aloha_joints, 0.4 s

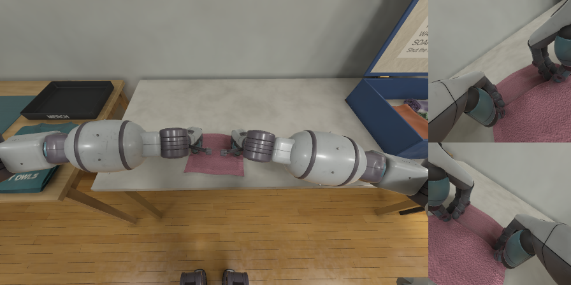R joints 73 49 -78 130 21 -80 79, 568 -95 29, 1 4 -100, 100 3 1, 0, tips 23 49 152, 31 70 154, 6 67 153. L joints 86 48 -92 128 23 -75 84, 579 75 30, 2 -4 -100, -99 10 -3, 0, tips 23 -51 151, 30 -72 154, 6 -71 152. Torso joints 473. Base. Head 0 54. Camera 192 0 624, 58 0 -81, 0 -100 0
[1.499, 0.841, -1.611, 2.231, 0.399, -1.302, 1.470, 0.00, 0.023, -0.051, 0.151, 0.030, -0.072, 0.154, 0.006, -0.071, 0.152, 1.273, 0.863, -1.369, 2.261, 0.362, -1.397, 1.381, 0.00, 0.023, 0.049, 0.152, 0.031, 0.070, 0.154, 0.006, 0.067, 0.153, 0.473, 0.000, 0.000, 0.000, 0.000, 0.948]

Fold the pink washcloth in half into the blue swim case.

[1.504, 0.841, -1.613, 2.233, 0.403, -1.304, 1.470, 0.00, 0.024, -0.066, 0.145, 0.029, -0.058, 0.149, 0.006, -0.068, 0.151, 1.275, 0.863, -1.366, 2.264, 0.366, -1.401, 1.380, 0.00, 0.024, 0.069, 0.145, 0.030, 0.055, 0.149, 0.007, 0.063, 0.151, 0.473, 0.000, 0.000, 0.000, 0.000, 0.948]
